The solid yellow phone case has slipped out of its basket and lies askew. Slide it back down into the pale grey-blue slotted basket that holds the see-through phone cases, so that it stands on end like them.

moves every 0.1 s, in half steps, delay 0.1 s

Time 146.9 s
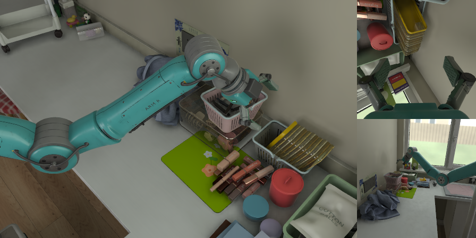C547 R551645397566574511545450574096

hold
hold
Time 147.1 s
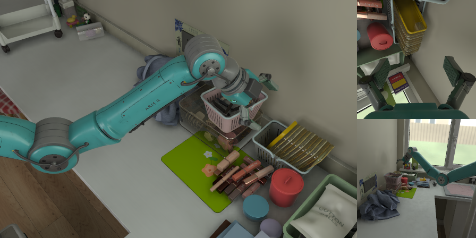C547 R551644397566574511545450574096

hold
hold
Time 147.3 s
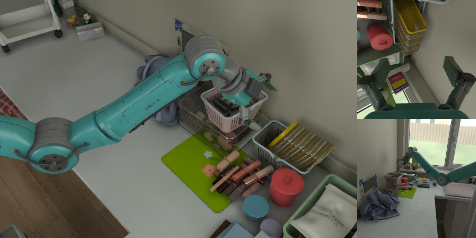C547 R551644397566574511545450574096

done
